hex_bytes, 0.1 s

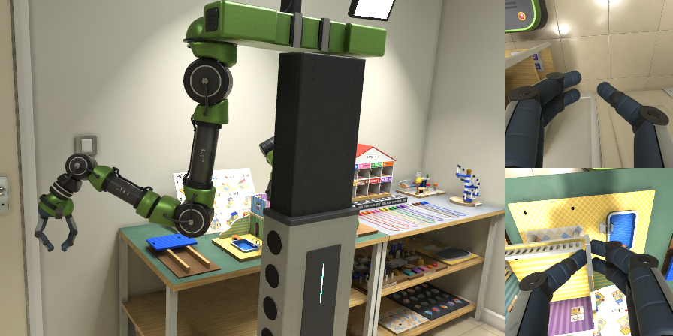R 122 468 1711, -10 99 -5, -82 -11 -56, 0, tips 0 -8 145, 12 8 146, -12 7 146. L -530 471 1143, 0 100 0, -91 0 -41, 18, tips 0 18 146, 12 -17 147, -12 -17 147. Base. Camera 680, 1 19 98, 100 -5 0

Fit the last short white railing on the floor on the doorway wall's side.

79D7F689A7F5816811FFF8008008008008008008008008007FA7FF800800800800DB3800800800800800800800800800800800800
